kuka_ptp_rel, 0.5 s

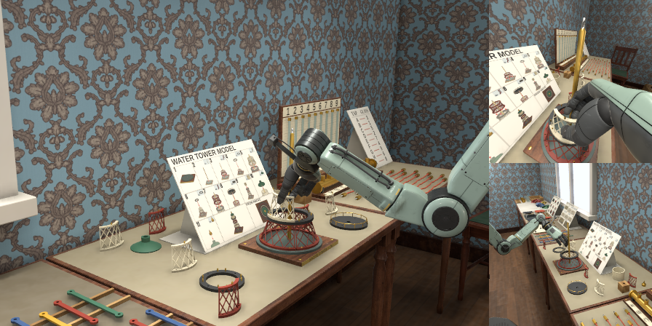R joints -18 22 98 -45 -95 97, 702 41 931, 51 1 -86, 11 -99 5, 23, tips 19 35 148, 31 77 150, 8 77 150, -13 48 80. Torso joints 627. Base. Camera -58 1251 1348, 59 -78 -22, -80 -60 1

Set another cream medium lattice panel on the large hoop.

PTP_REL {A1 -3.04, A2 1.18, A3 -2.11, A4 -9.47, A5 0.21, A6 1.01}
GRIP(23.3)
